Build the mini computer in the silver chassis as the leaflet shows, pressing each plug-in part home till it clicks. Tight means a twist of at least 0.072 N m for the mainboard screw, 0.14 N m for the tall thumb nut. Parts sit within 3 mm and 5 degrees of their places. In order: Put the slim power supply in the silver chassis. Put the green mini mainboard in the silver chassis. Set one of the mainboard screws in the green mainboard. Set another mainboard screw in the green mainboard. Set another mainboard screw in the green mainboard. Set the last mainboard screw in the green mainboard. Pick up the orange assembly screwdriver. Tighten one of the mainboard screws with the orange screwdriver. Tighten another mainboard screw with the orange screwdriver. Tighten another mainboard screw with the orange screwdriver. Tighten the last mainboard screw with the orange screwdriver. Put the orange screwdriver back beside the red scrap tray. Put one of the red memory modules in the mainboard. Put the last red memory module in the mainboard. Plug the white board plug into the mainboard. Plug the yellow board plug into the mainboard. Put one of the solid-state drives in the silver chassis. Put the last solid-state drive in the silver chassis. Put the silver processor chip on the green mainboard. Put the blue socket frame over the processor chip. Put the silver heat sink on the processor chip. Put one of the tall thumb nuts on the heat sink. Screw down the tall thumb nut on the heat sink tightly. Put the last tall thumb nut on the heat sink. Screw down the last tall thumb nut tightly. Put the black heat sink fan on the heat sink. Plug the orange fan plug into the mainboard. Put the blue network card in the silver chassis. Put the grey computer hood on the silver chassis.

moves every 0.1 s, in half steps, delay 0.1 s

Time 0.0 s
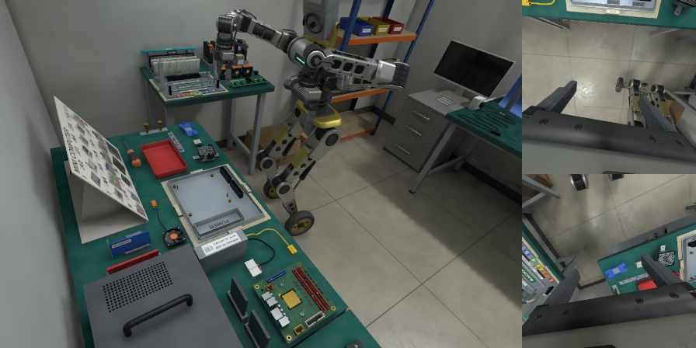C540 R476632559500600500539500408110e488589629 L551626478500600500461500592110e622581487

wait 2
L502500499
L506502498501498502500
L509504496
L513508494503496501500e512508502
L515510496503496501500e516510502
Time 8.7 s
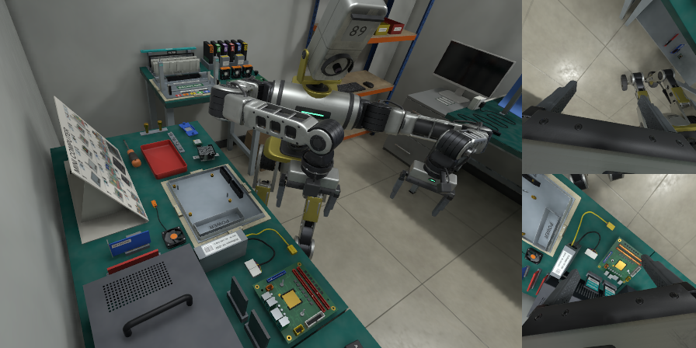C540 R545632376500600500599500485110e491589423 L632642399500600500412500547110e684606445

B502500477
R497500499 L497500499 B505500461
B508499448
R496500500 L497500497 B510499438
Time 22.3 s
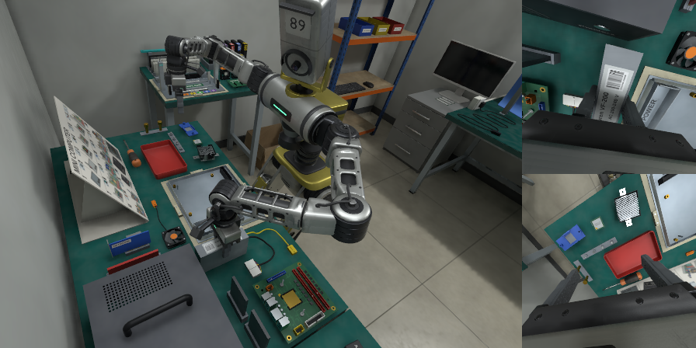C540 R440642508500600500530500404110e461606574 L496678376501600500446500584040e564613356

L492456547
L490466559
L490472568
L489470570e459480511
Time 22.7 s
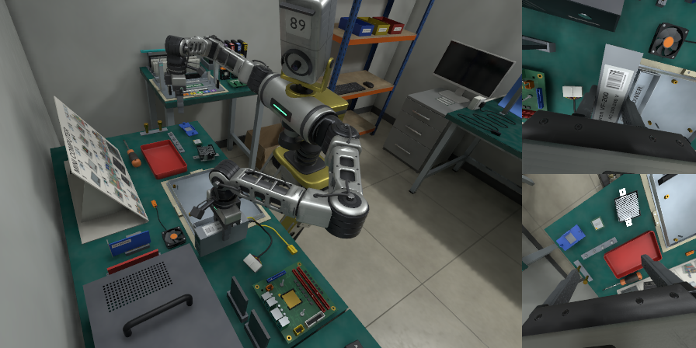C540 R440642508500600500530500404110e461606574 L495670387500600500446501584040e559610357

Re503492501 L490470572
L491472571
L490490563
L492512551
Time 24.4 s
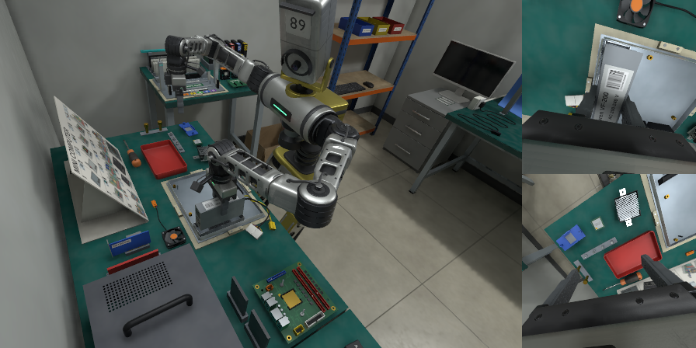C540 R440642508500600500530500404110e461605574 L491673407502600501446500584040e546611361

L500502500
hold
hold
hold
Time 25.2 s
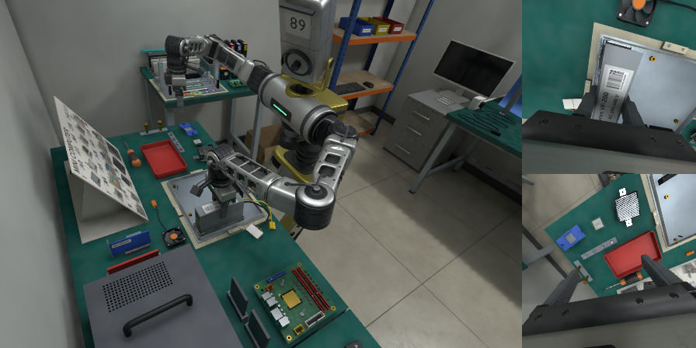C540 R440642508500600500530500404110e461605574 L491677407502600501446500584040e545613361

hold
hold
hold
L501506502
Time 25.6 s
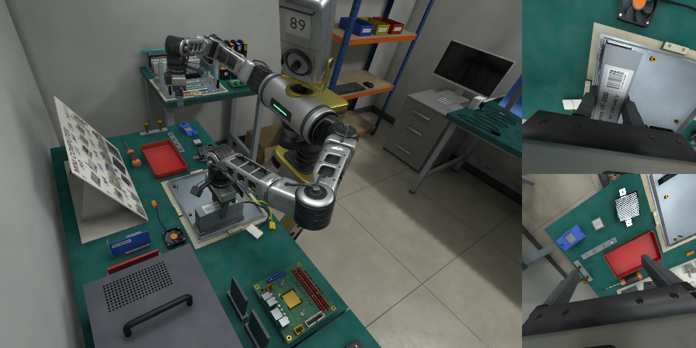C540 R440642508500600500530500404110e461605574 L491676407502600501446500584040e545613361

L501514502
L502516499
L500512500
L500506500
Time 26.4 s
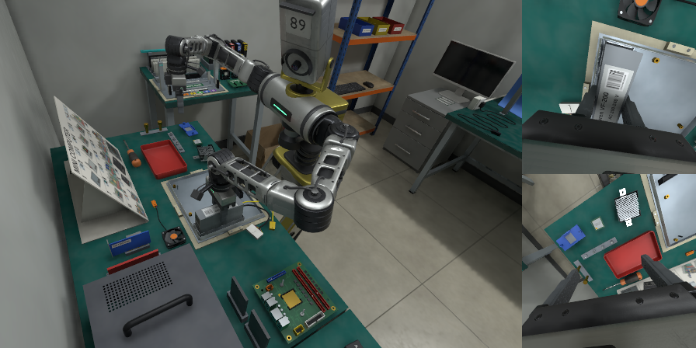C540 R440642508500600500530500404110e461605574 L491680407501600501446500584040e545615361

L500500500499500498514
hold
hold
hold
L500496500
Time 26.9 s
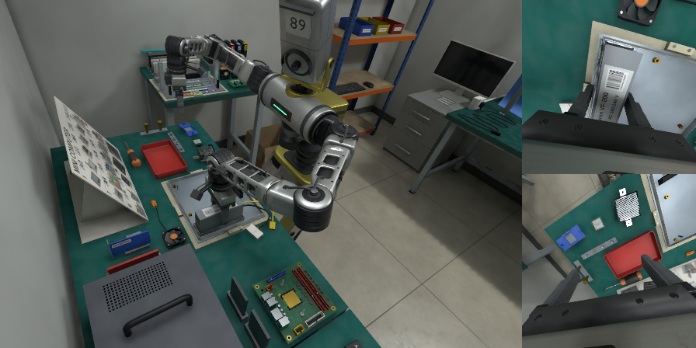C540 R440642508500600500530500404110e461605574 L491680407502600500446501584054e545615361

L501478502
L502454499
L507430491
L519424479500500500540e532462488
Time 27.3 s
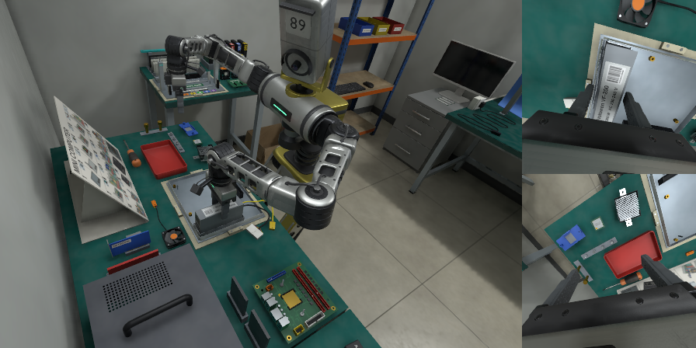C540 R440642508500600500530500404110e461605574 L492671407501600500446501584054e547611360

L540450457500500500540e559470481
L558484433500500500540
L567506423500500500516
L567512423
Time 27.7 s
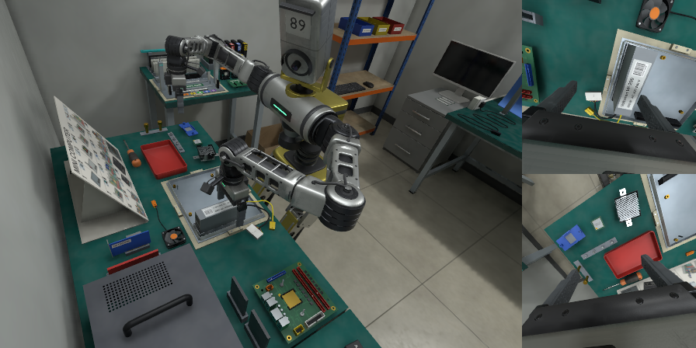C540 R440642508500600500530500404110e461605574 L503665394501600500446500584110e564608356

L568514425
L569516422
L569516422
L567514423
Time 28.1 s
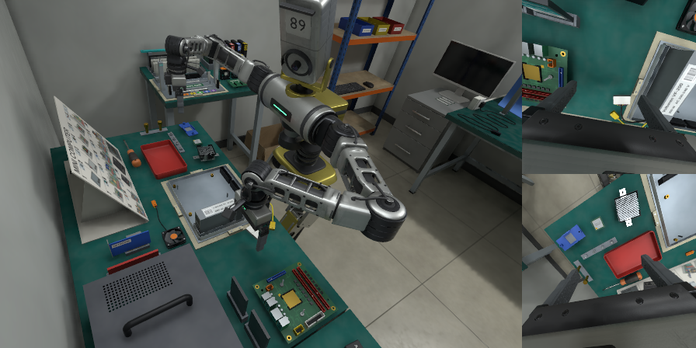C540 R440642508500600500530500404110e461605574 L518668377501600501446500584110e587611356

L567514423
L567514423
L567514423498500501500
L565512424
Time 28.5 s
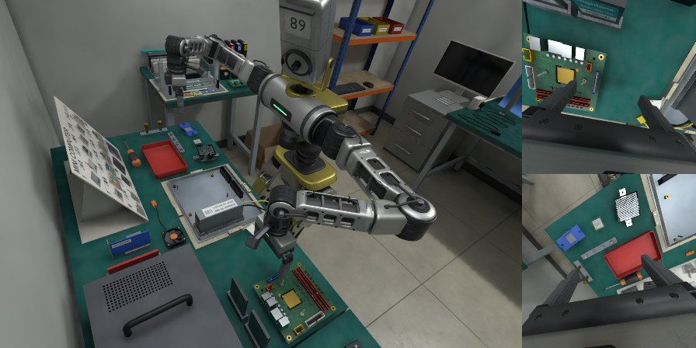C540 R440642508500600500530500404110e461605574 L533671361500600500446500584110e605613361

L563512429
L557512436
L542510451
L526506469
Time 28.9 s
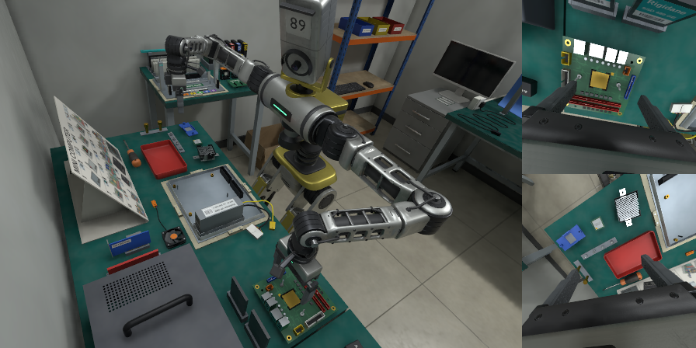C540 R440642508500600500530500404110e461605574 L545674347500600500446500584110e614613366

L512502486
hold
hold
L500500500
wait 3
L500516500
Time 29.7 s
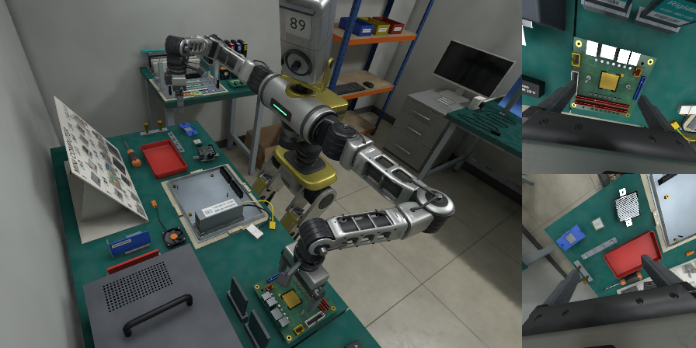C540 R440642508500600500530500404110e461605574 L546674345501600500446501584110e615613367

L500532500501502502500
L502544499
L502546499
L500538500
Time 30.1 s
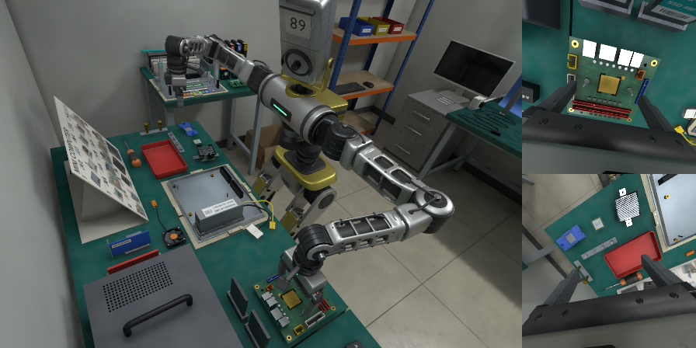C540 R440642508500600500530500404110e461605574 L547681345500600500447500585110e615614366

L500526500
L501514502
hold
hold
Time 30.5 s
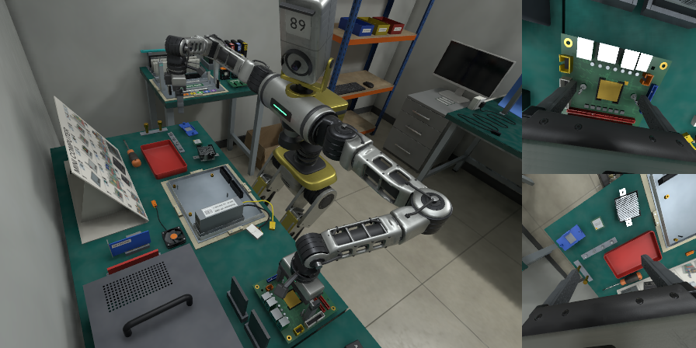C540 R440642508500600500530500404110e461605574 L547686345500600500447500585110e614614366

L500498500500500500492
hold
L500500500500500500492
hold
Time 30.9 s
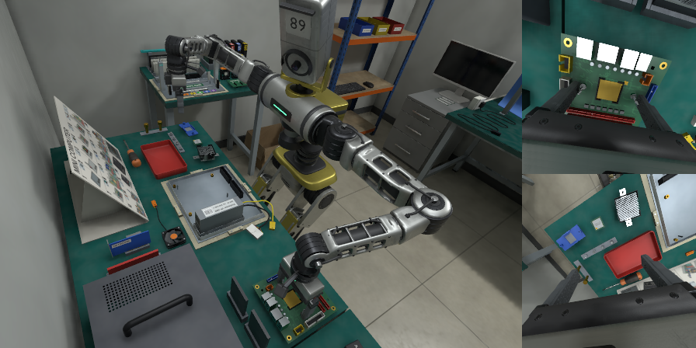C540 R440642508500600500530500404110e461605574 L547686345500600500447500585095e614614366

L500500500500500500492
hold
hold
hold
L499476498
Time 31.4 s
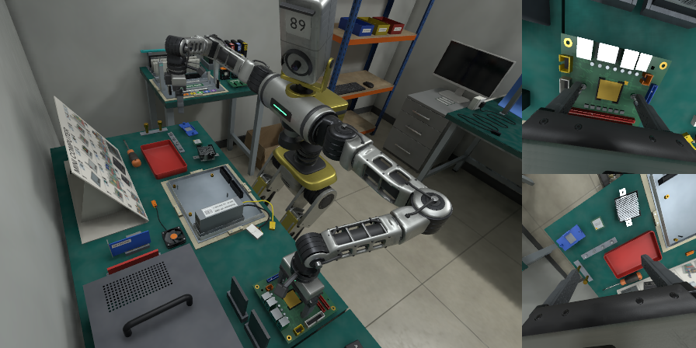C540 R440642508500600500530500404110e461605574 L547686345500600500447500585095e614614366

L498450501498498501500
L491422508
L481406521
L464416542
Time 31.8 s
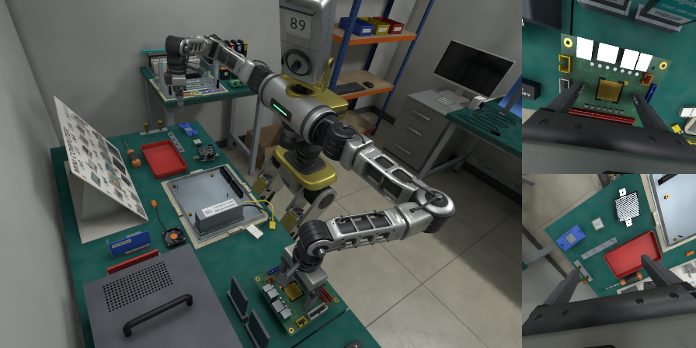C540 R440642508500600500530500404110e461605574 L545671347499600499446500584095e615613367

L448438562
L437464575
Re502500499 L433484581e437490470
L432496584e428488470
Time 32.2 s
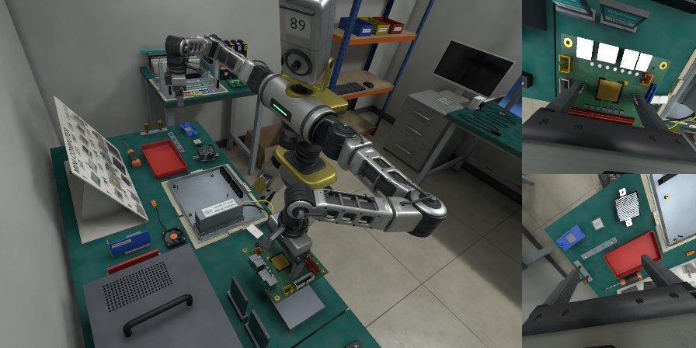C540 R440642508500600500530500404110e461605574 L532663363500600499446501584095e604612361

L430498585e416486473
L431500587e409484476
L432498584
L432498584503500501500
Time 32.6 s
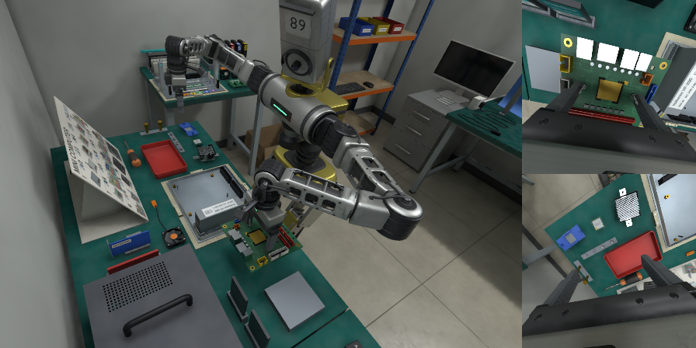C540 R440642508500600500530500404110e461605574 L517663381500600499446501584095e584609356

L432498584
L432498584
L430498585
L430498585e386486528
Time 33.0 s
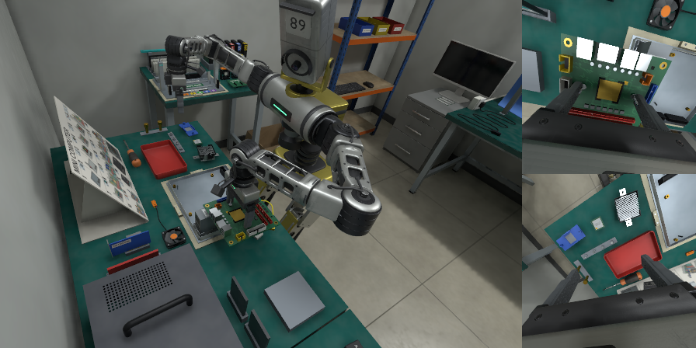C540 R440642508500600500530500404110e461605574 L502663399500600500446500584095e560607357

L431498582
L431498582
L432498584
L432498584
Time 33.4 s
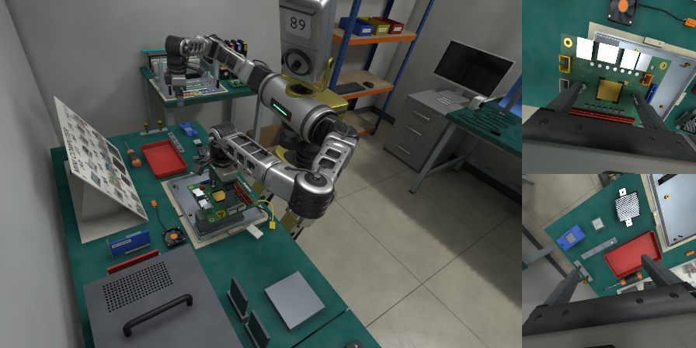C540 R440642508500600500530500404110e461605574 L487663417500600500446500584095e537606366

L432500584
L434516580e422506566
L441536571e433512566
L458562549e455528548
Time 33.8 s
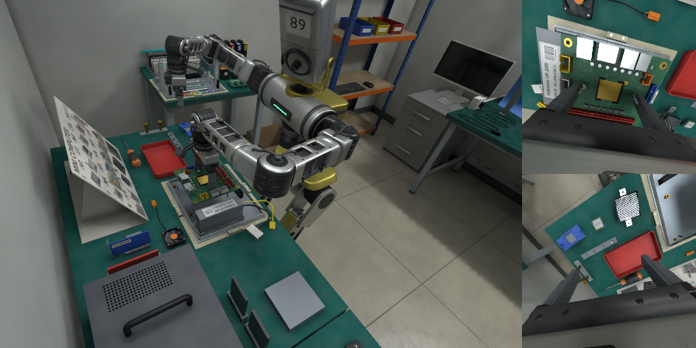C540 R440642508500600500530500404110e461605574 L472667435500600500446500584095e519607380

L476576526e473540529
L491566508500500500500e488534514
L498542501
L502520499
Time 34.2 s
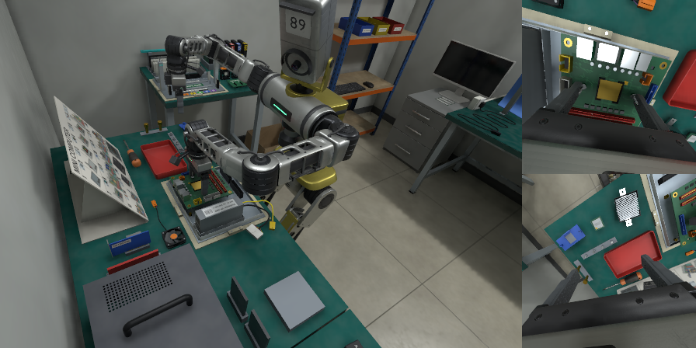C540 R440642508500600500530500405110e461605574 L469680438500600500446500584095e516614384

hold
hold
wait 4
L502508499500502500500
L503516501
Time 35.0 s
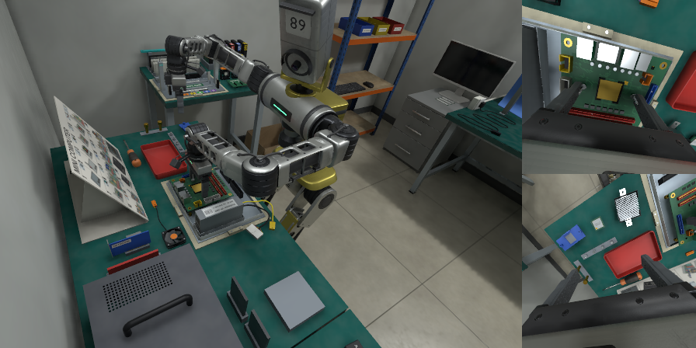C540 R440642508500600500530500404110e461605574 L469681438500600500446500584095e516615384

L503516501
L500512500
L500506500
hold
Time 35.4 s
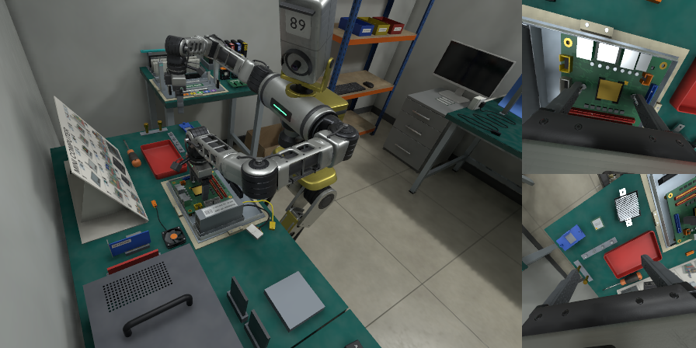C540 R440642508500600500530500404110e461605574 L470685438500600500447500585095e516617384

hold
L500504500
L500508500
L500508500
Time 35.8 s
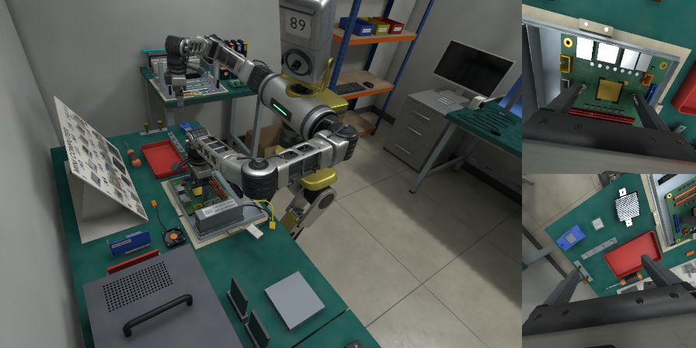C540 R440642508500600500530500404110e461605574 L470686438500600500447500585095e516618384

L500504500
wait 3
L500502500
L500506500
hold
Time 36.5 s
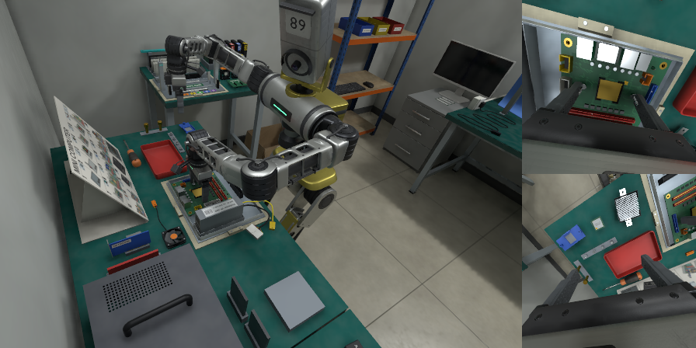C540 R440642508500600500530500404110e461605574 L470687438500600500447500585095e516618384

hold
L500502500
L500502500500500500511
hold
L502500499
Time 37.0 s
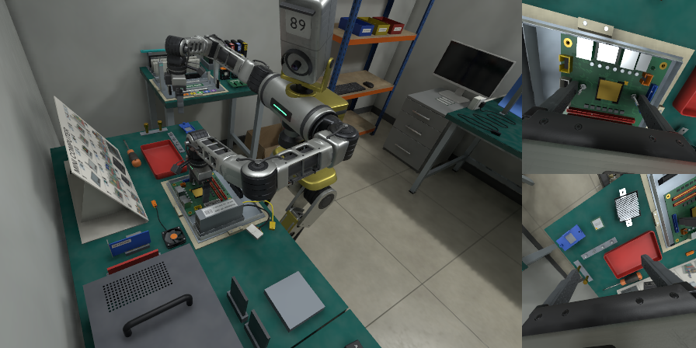C540 R440642508500600500530500404110e461605574 L470687438500600500447500585106e516618384

hold
R500502500500502500460 L500496500
R500508500500516500460 L500478500
R500516500500532500460 L502452499
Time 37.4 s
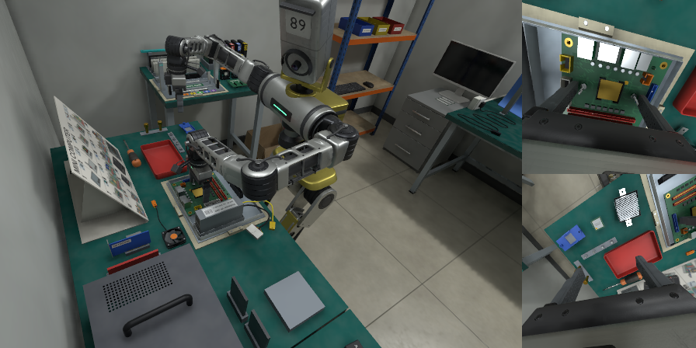C540 R440642508500600500525500403070e462606574 L470685438500600500447500585106e516617384

R500524500500548500460 L509430490
R499532498500562500468 L518418477500496500500
R501536497500568500500 L535430455501490497500e540456457
R501536497500570500500 L551450437501486497500
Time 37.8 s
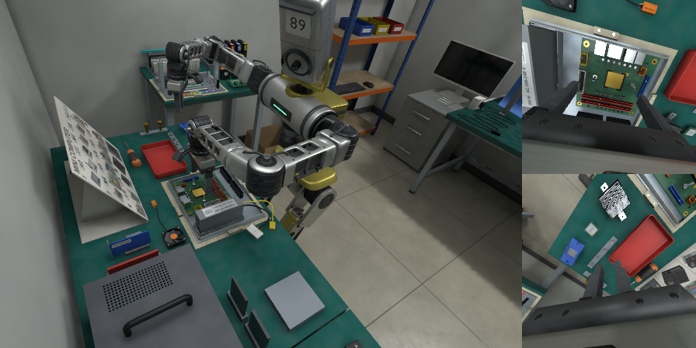C540 R440649507500600500482500402020e462607575 L474669433500600500444500583106e521609378

R502534499500572500500 L562464426500484500500
R499534498500572500500 L563468423500484500500
R501536497500570500500 L563470423499484498500
R502536499500570500500 L563470423499484498500
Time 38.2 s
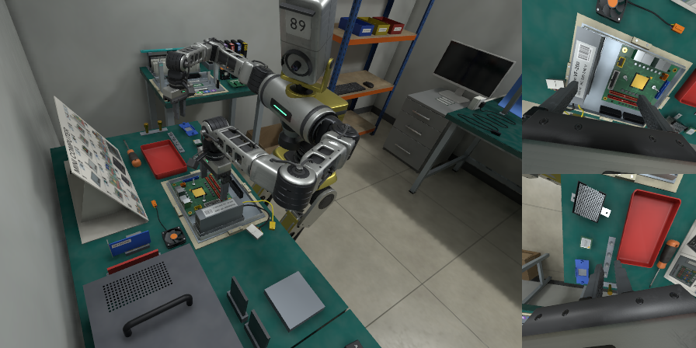C540 R440657507500600500435500424020e462609575 L488662417500600500434500575106e538605365

R502536499500572500500 L563468423500484500500e595488457
R499536498501572502500 L563470423500484500500e600488464
R499536498501570502500 L561470424499482498500e596488474
R499536498500570500500 L563470423499482498500
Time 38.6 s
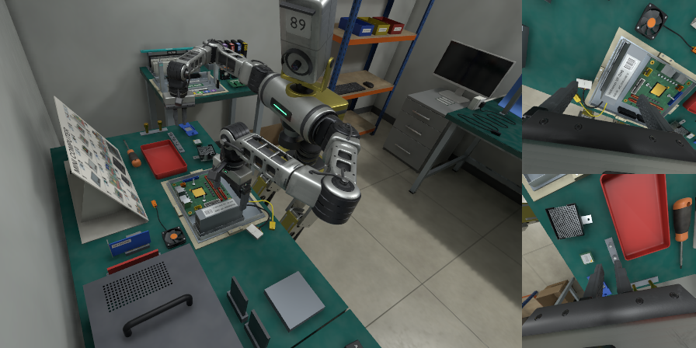C540 R440665507500600501405500468020e462610575 L501655400500600500425499566106e560603357

R500534500500572500500 L563468423499484498500
R502534499500572500500 L563468423499484498500
R501536497498570501500e501502497 L561470424500484500500
R499536498500570500500e498498496 L561470424500484500500
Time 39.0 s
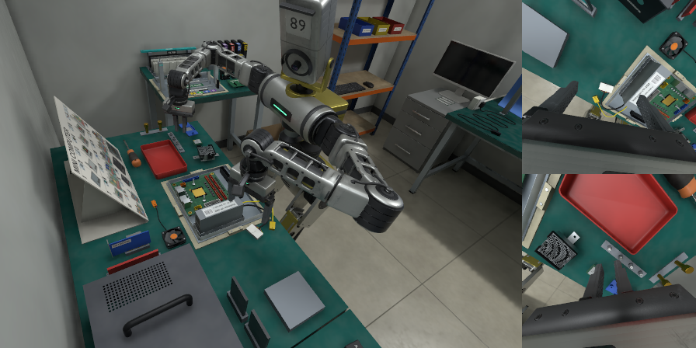C540 R440672506500600500402500521020e462612575 L515648383500600501418499557106e581604356

R499534498501572502500 L558470427499484498500
R499534498501572502500 L552474434499486498500
R500534500500568500500 L538480451497490499500
R500532500500562500500 L524488470498494501500
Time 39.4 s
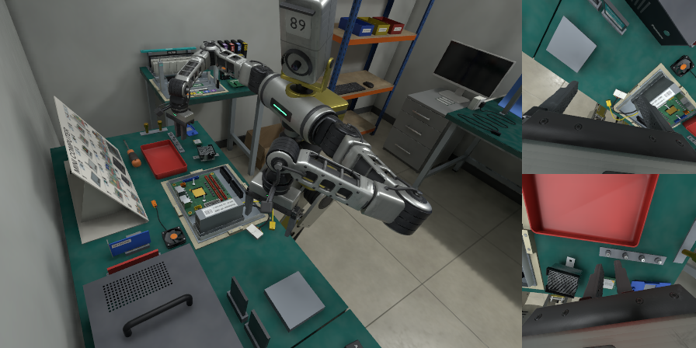C540 R440680506500600501426500568020e461613574 L526642370500600500412500548106e595606358

R500524500500548500500 L512494486
R501516497500532500500
R500508500500516500500
R500502500
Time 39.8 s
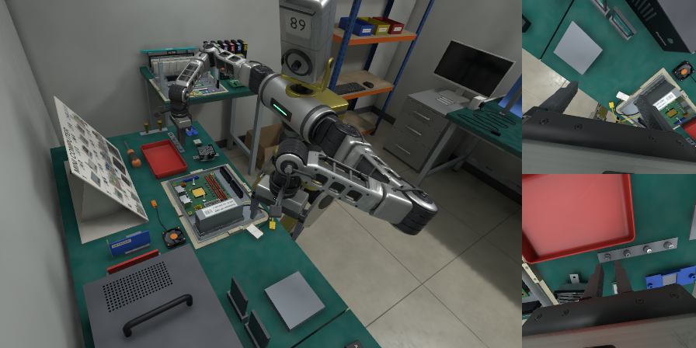C540 R440684506500600501446500584020e460614573 L528642368499600500412499547106e597607358

hold
hold
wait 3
R499518498498500501500
R500534496
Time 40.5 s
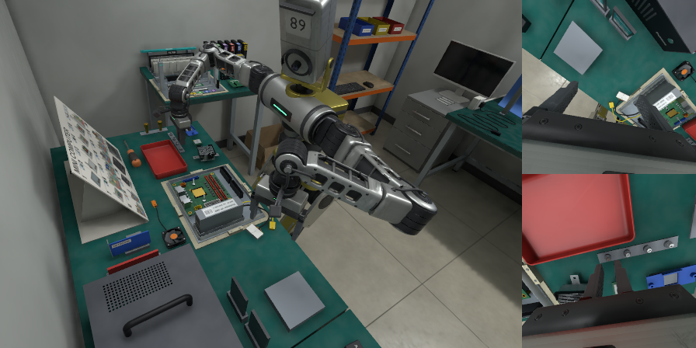C540 R440685506500600500446500584020e460614573 L528642368500600500412500547106e597607358

R501534497
R500524500
R500514500
hold
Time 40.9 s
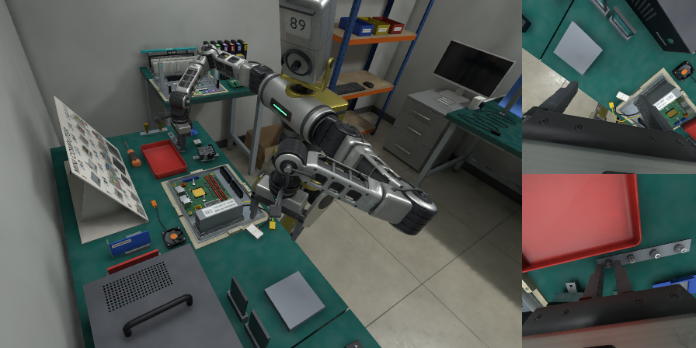C540 R440691505500600500446500584020e459615572 L528642368500600500412500547106e597607358

hold
R501500502500500500480
hold
hold
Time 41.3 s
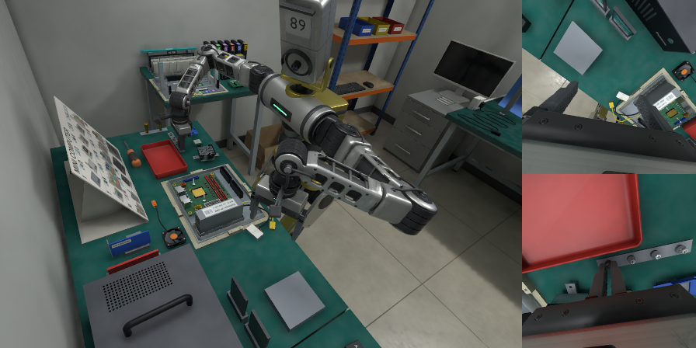C540 R440691506500600500446500584008e459615572 L528642368500600500412500547106e597607358

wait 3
R499480498
R501458497
R507450491
R513454484
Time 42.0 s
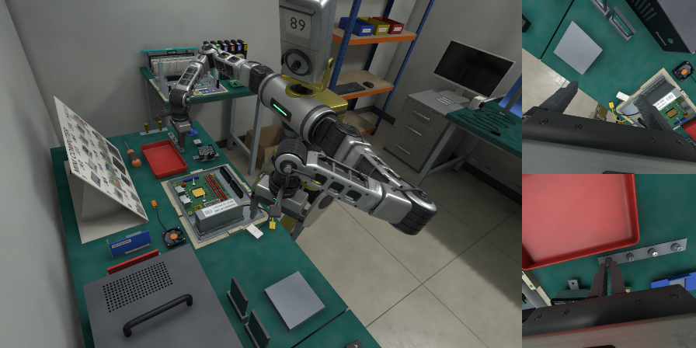C540 R441685505500600500447500585008e460614573 L528642368500600500412500547106e597607358

R521464473e487486484 Le500502500
R528478464
R539488453
R547494443
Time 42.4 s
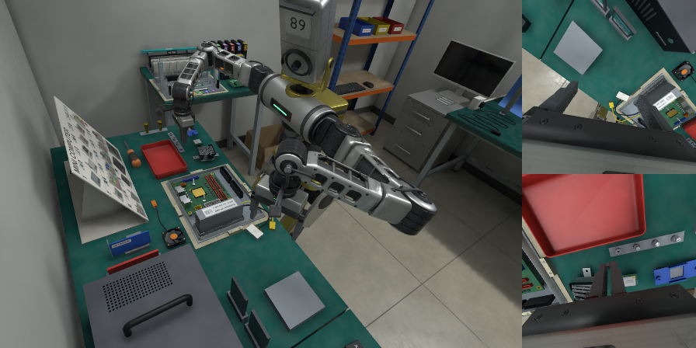C540 R446678499500600500447500584008e456612568 L528642368500600500412500547106e597607358

R557494430
R564494422
R567494419e455486402
R568494416
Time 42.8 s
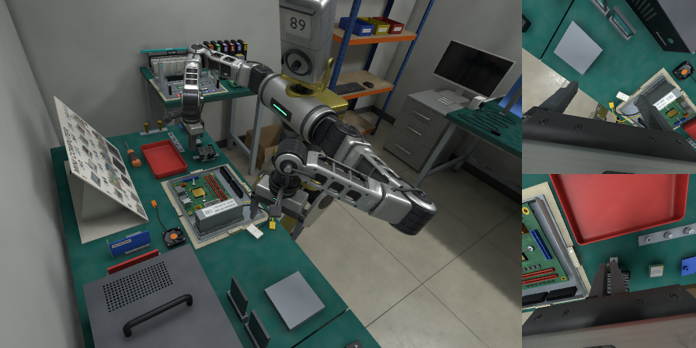C540 R459677483500600500446500584008e446610551 L528642368500600500412500547106e597607358

R568494416
R567494417
R567494417
R568494416e500496378
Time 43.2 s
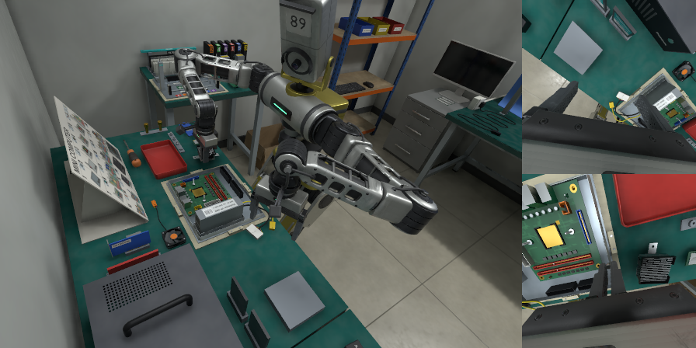C540 R474676465500600500446500584008e441610525 L528642368500600500412500547106e597606358

R569494418
R567492417
R567494419
R564502422500500500500
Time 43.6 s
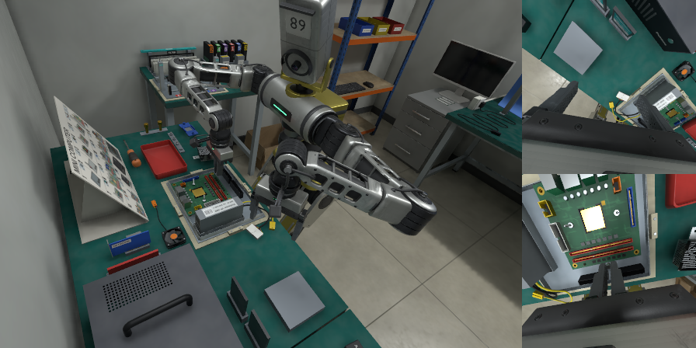C540 R488674447500600500447500584008e445609500 L528642368500600500412500547106e597607358

R553528436
R536552456
R517554478
R504540494
